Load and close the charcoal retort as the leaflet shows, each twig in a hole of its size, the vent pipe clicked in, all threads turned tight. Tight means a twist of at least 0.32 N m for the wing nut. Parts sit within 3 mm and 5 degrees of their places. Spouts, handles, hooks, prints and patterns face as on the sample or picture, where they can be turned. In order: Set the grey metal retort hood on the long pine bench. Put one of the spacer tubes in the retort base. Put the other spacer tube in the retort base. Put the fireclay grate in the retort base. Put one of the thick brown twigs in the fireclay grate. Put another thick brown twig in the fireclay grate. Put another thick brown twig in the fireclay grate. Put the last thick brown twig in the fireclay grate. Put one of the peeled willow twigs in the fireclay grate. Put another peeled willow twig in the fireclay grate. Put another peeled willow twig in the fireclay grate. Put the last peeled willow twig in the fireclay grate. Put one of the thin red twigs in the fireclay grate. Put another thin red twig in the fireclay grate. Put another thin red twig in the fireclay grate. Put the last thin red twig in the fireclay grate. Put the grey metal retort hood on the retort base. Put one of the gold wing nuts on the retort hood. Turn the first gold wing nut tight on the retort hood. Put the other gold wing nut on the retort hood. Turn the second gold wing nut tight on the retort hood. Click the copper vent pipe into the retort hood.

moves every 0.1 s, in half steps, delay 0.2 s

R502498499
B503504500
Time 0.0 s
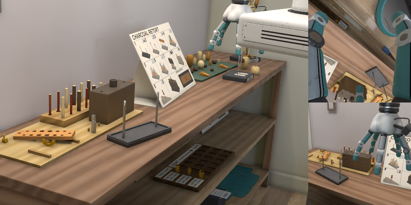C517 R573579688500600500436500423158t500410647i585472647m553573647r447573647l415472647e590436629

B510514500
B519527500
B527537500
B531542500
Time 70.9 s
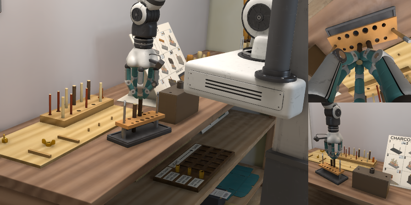C517 R494613638500600500407500537008t500488647i511496647m507509647r493509647l488497647e536464604

hold
R503500501
hold
hold
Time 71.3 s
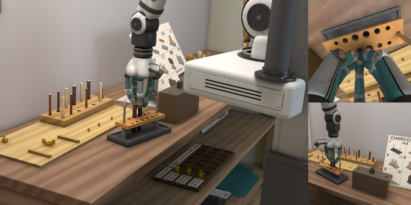C517 R494619638500600501407500537008t500488647i511496647m507509647r493509647l488497647e532467607

Rt500508496i489503494m492489493r507490493l513504493
Rt500503499i496501498m497496498r502496498l504501498
Rt500499500i501500500m500501500r499500500l499500500
Rr500501500
Rt500499499m501501499r500501499
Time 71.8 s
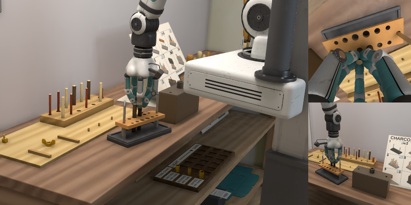C517 R494619638500600501407500537009t500487647i512496647m507510648r492510647l488496648e532467607

Ri501500499r500501499l500500499
Rt500497499i503499499m502502499r498502499l498499499
Rt500495500i505498500m504505500r497504500l495498499
Rm503504499
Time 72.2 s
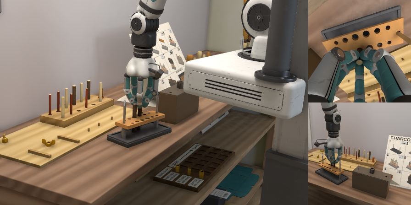C517 R494619638500600501407500537012t500486646i513496647m508511647r492511647l486496647e532467607

Rt500498500m502502500l497499500
Ri501500500r500501500
R502488499
R503476501m499500500
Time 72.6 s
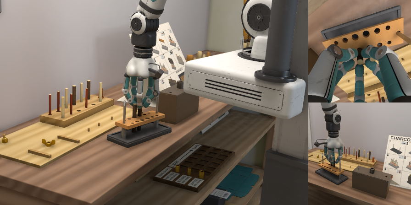C517 R494619638500600501407500537021t500482646i518494647m511515646r489515647l482495646e532467607

R497462508
R487454519t500498501i502499500m501501500r499501500l499499500
R468456541m501501500
R454466563500502500500
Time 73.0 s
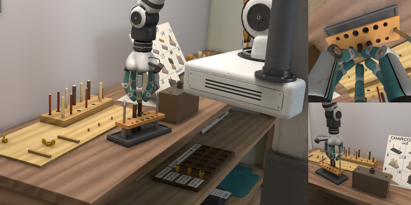C517 R493613640500600501407500537021t500482646i518494647m511515647r489515647l482495646e535464605

R443476577
R440482583500502500500
R440486583
R439486582500502500500
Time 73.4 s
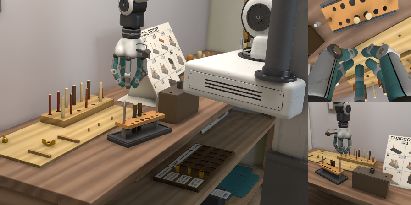C517 R482606654500600500407500538024t500480647i519494647m512516647r489516647l481494646e534466608

R439486582
R438486584501502502500
R438486584501502502500
R438488584501502502500
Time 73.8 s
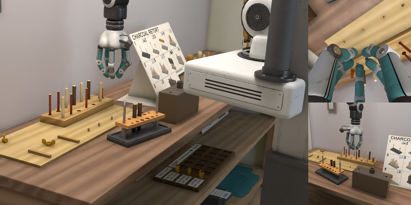C517 R468604672501600500408501539024t500480647i519494647m512516647r489516647l481494646e527476616

R440490583501502502500
R441492581
R447502571501502502500
R456512558
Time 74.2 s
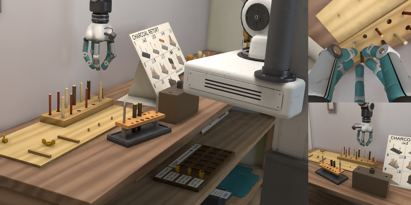C517 R454602690500600499408500540024t500480647i519494647m512516647r489516647l481494646e520490625

R475518536
R490518516
hold
R500500500
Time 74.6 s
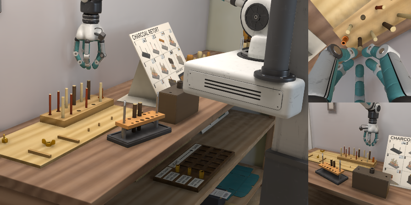C517 R446605701500600499409500541024t500480647i519494647m512516647r489516647l481494646e515508632

R502498499
hold
R502500499
R502506499
R502514499
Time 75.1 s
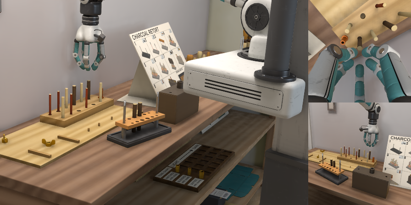C517 R446606701500600500409500541024t500480647i519494647m512516647r489516647l481494646e515510633

R502528499
R502540499
R502544499
R502542499
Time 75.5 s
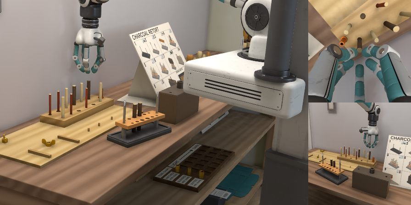C517 R446609701500600500409500541024t500480647i519494647m512516647r489516647l481494646e514512633

R502530499
R504518498
R504506498
hold
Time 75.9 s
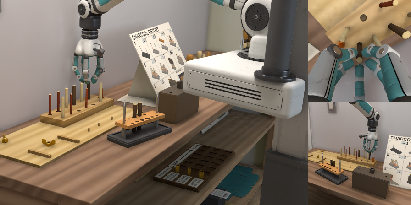C517 R446619701500600500409500541024t500480647i519494647m512516647r489516647l481494646e513517634

R502498499
Rt500503500i498501500m499499500r501498500l501501500
Rt500506500i495502500m497496500r503496500l504502500
Rr503496500
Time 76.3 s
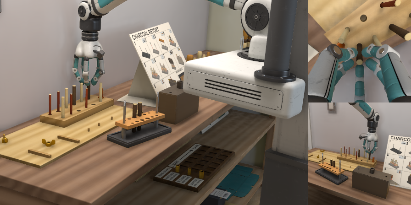C517 R446620701500600500409500541024t500480647i519494647m512516647r489516647l481494646e513518634

Rt500506500i495502500m497496500r503495500l505501500
Rt500506500i495502500m497495500r503495500l505501500
Rt500506500i495502500m497496500r503495500l505501500
Rt500501499i494502500m496495500r501499499l505502500
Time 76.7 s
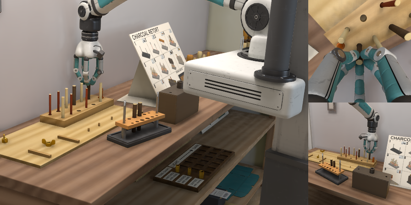C517 R446620701500600500409500541013t500487647i514496647m509512647r491512647l486495647e513518634

Ri493502499m499499499l501500499
Rt500507496i493502496m495493495r505493495l506502496
Rt500512494i489504491m492489491r509488492l512504492
Rt500515493i485505488m490485489r512484489l517506489
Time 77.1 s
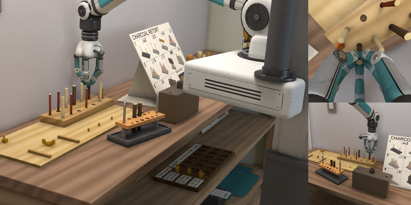C517 R446619701500600500409500541011t500487647i511497649m508511648r492511648l487496648e513518634

hold
Ri485504491
Rr510485490l515505491
hold
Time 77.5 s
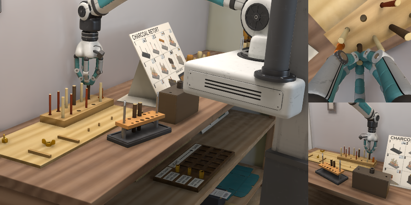C517 R446620701500600500409500541008t500490647i511497647m507510647r493511647l488496646e513518634

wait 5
R503486496
R503474496
R502460499
R504454498500498500500
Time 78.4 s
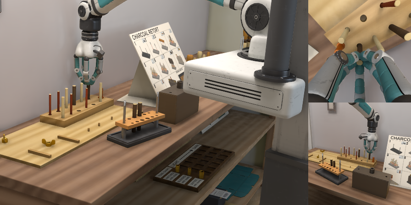C517 R446619701500600500409500541008t500490647i511497647m507510647r493511647l488496647e513517634

R515452484499488498500
R524452467499478498500
R538454445500464500500
R551460430500452500500
